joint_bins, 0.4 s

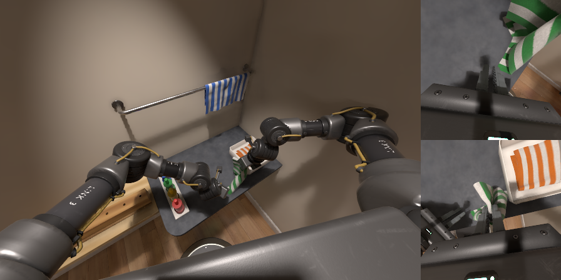R joints 74 46 -97 123 -68 -35 143, 457 -250 166, 31 10 -95, 31 -95 0, 8. L joints 67 -8 -119 88 -38 -44 128, 414 -129 51, 36 -35 -86, -70 -71 0, 10. Torso joints 879. Base. Head -11 49. Camera 127 -16 772, 65 -13 -75, -20 -98 0

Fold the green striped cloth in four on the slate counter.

128 128 128 128 128 128 128 10 129 126 121 123 144 144 98 11 128 128 128 128 128 128
